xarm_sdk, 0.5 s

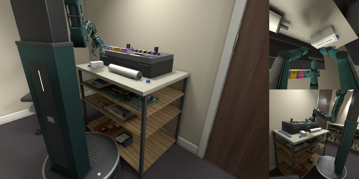R 452 121 914, 50 23 -84, 15 92 35, 39, tips 0 -29 153, 24 14 152, -24 14 153. Base. Camera -582 -636 1107, 85 35 -38, 39 -92 2
arm.set_servo_cartesian([451.8, 121.0, 913.5, 157.4, 25.1, 160.5])
arm.set_gripper_position(225)
arm.move_thumb(0.0, -28.7, 152.8)
arm.move_index(23.7, 13.7, 152.4)
arm.move_middle(-23.9, 13.8, 152.5)
base.move(0.0, 0.0, 0.0)

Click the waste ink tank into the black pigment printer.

arm.set_servo_cartesian([475.9, 145.5, 900.3, 180.5, 18.8, 198.0])
arm.set_gripper_position(460)
arm.move_thumb(0.0, -48.5, 152.9)
arm.move_index(40.7, 23.7, 152.4)
arm.move_middle(-41.7, 24.6, 152.6)
